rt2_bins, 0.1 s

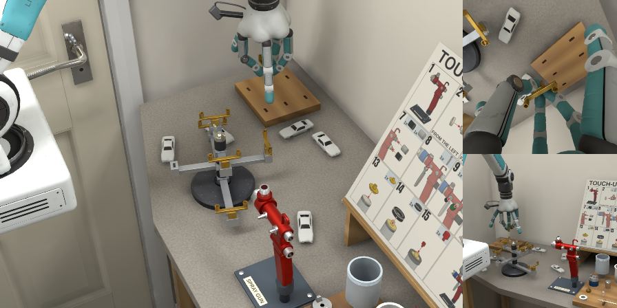R 621 160 136, 1 0 -100, 100 -8 1, 10, tips 0 -12 147, 93 -30 143, 7 11 146, -7 11 146, -97 -31 142. Base. Camera 68 -989 1030, 28 70 -66, 91 -41 -4

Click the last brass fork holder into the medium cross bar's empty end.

0 114 116 138 128 127 123 255 128 128 128 127 128 129 128 128 128 128 128 128 128 128 128 128 128 128
